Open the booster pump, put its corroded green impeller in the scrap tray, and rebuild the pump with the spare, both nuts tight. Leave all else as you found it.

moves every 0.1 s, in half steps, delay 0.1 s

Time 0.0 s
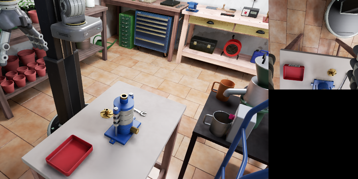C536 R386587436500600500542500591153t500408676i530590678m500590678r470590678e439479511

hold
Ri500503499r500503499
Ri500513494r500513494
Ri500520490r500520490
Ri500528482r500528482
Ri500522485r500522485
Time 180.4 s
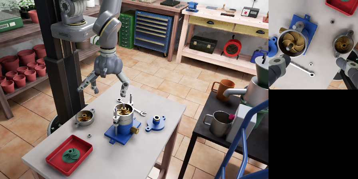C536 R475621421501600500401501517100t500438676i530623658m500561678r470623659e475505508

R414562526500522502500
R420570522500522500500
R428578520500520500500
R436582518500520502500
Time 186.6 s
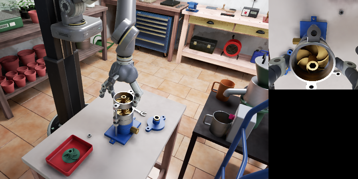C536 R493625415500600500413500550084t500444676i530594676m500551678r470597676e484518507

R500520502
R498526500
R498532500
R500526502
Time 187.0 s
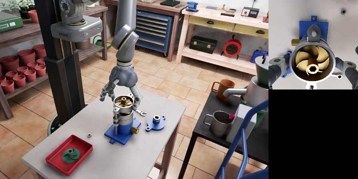C536 R493631416500600500413500550084t500444676i530594676m500551678r470597676e484521506

R500514500
R498506502
R498500502
hold
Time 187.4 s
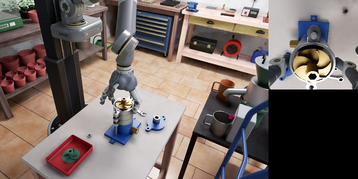C536 R493634416500600500413500550084t500444676i530594676m500551678r470597676e485523505

R500498500
R500500500t500526497m500461492
R500500500500502500500t500509500m500486499
R500498500t500499500m500501500
Rt500498500m500502500
R500496500t500497500m500503500
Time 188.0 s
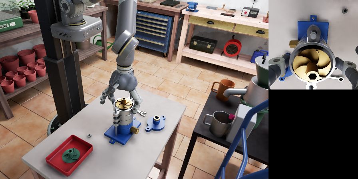C536 R493634416499600500414499551087t500442676i530594676m500552678r470597676e485523505

R500486500t500497500m500503500
R500478502
R500470502500504500500
R500466500500510500500t500491500i500530481m500498500r500527481
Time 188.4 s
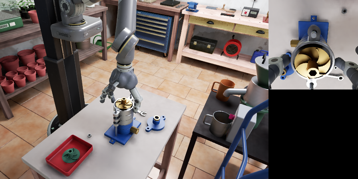C536 R493632416500600500414500551093t500440676i530594676m500556678r470597676e485522505

R500474500500520500500t500498500
R500486500500530500500i500525483
R500492500500534500500t500501499
R500490500500534500500t500502499
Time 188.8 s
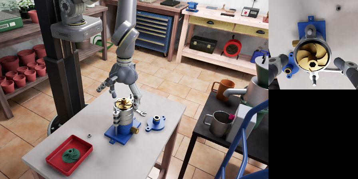C536 R493626416500600500422500563096t500436676i530622659m500554678r470622659e485520507

R500490502500534500500t500506499
R502490502500532500500t500501500m500495500
R500492500500528500500t500511500i500497503m500481498r500497503
R500494500500522500500t500505500i500500499m500501500r500501500
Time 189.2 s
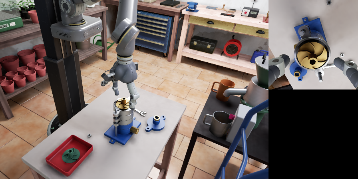C536 R493624416500600500441500581091t500439676i530625657m500553678r470624657e487522509

R498496500500512500500m500505500
Ri500502498
hold
hold
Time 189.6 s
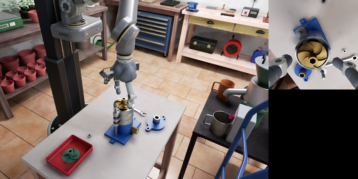C536 R493623416500600500450500587085t500444676i530624657m500552678r470625657e488522509

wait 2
Rt500509500m500491500
R500502500t500512500m500488500
Rt500512500m500488500
Rt500512500m500488500
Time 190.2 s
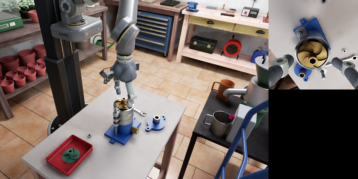C536 R493623416500600500450500586075t500449676i530625656m500547678r470625657e488522509

Rt500512500m500488500
Rt500512500m500488500
Rt500512500m500489500
Rt500506500m500495500
